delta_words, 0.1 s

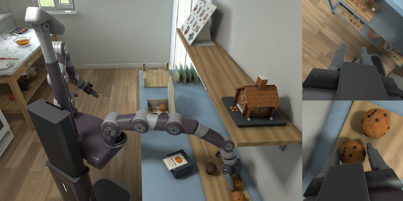R 436 950 613, 30 88 -37, -79 1 -62, 68. L -416 860 1289, 48 82 32, 55 1 -84, 38. Base. Camera 997, 0 58 82, 100 0 0

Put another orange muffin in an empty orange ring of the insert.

R right 1 down 1 near 1 tipaway 0 close 1 L tipaway 0 B500500500
